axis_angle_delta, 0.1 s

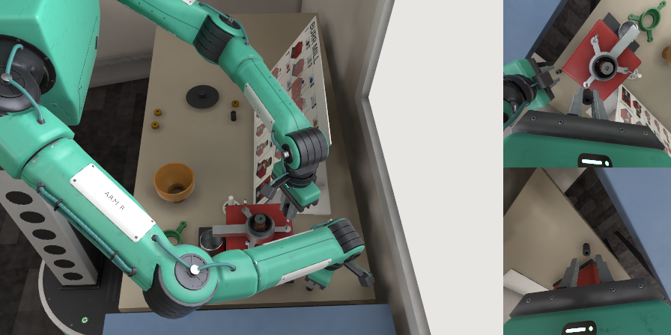R 627 -318 812, -16 8 -98, -48 -88 1, 34. L 563 -222 961, -10 -6 -99, -51 86 0, 16. Base. Camera 457 -803 1887, 2 61 -79, 100 -3 0

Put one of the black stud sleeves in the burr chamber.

right position: 0.0 0.1 0.0
left position: 0.0 0.2 -0.1; rotation: 0.05 -1.00 0.00 0.4; gripper: 0.8
base: 0.0 0.0 0.0
